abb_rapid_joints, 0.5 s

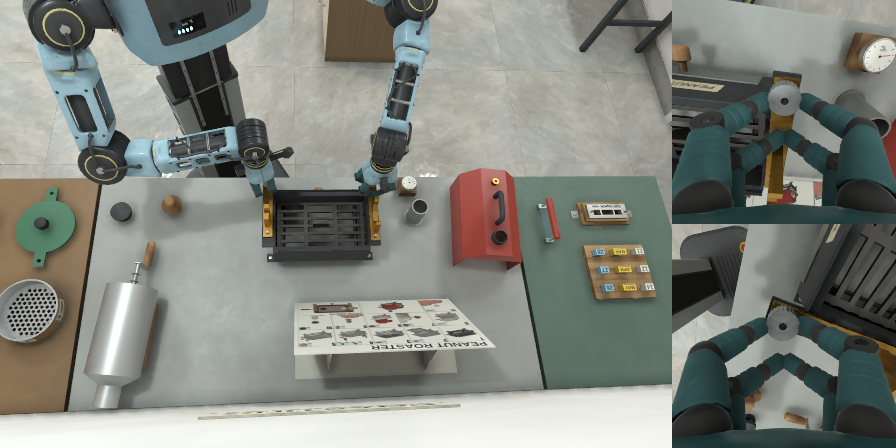R joints 23 19 -65 107 29 -98 77, 318 -27 957, 0 0 -100, 99 -16 0, 21, tips 18 -19 130, 19 18 131, -19 5 125, -19 -5 125. L joints 62 43 -91 86 70 -68 -68, 482 220 957, 1 0 -100, 41 91 0, 20, tips 18 18 130, 19 -18 131, -19 -5 126, -19 5 126. Torso joints 912. Base. Camera 803 -207 2026, -25 25 -93, 55 83 8
T_ROB_R: MoveAbsJ [23.1,19.5,-65.2,106.9,29.2,-98.3,76.8], vmax, fine, tool0;
T_ROB_R: g_MoveTo 20.8;
T_ROB_R: Set_thumb [18.0,-19.3,129.9];
T_ROB_R: Set_index [18.6,17.8,130.6];
T_ROB_R: Set_middle [-18.6,4.9,125.1];
T_ROB_R: Set_ring [-18.6,-5.5,125.4];
T_ROB_L: MoveAbsJ [62.1,43.4,-90.9,85.5,70.1,-68.3,-68.2], vmax, fine, tool0;
T_ROB_L: g_MoveTo 20.1;
T_ROB_L: Set_thumb [18.5,18.5,130.1];
T_ROB_L: Set_index [18.6,-17.8,130.8];
T_ROB_L: Set_middle [-18.6,-4.9,125.6];
T_ROB_L: Set_ring [-18.6,5.4,125.7];
Set_torso [912.0];
Set_base [0.0,0.0,0.0];

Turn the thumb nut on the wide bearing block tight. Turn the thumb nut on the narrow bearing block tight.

T_ROB_R: MoveAbsJ [16.8,16.8,-60.3,107.9,23.5,-100.7,101.1], vmax, fine, tool0;
T_ROB_R: g_MoveTo 5.4;
T_ROB_R: Set_thumb [18.2,5.7,119.5];
T_ROB_R: Set_index [18.6,-17.8,110.8];
T_ROB_R: Set_middle [-18.6,-13.9,114.3];
T_ROB_R: Set_ring [-18.6,14.3,114.6];
T_ROB_L: MoveAbsJ [64.5,43.3,-94.8,87.0,71.5,-66.8,-94.4], vmax, fine, tool0;
T_ROB_L: g_MoveTo 5.9;
T_ROB_L: Set_thumb [18.6,-3.3,121.7];
T_ROB_L: Set_index [18.6,13.7,114.6];
T_ROB_L: Set_middle [-18.6,11.2,117.0];
T_ROB_L: Set_ring [-18.6,-10.5,117.1];
Set_torso [912.9];
Set_base [0.0,0.1,0.0];
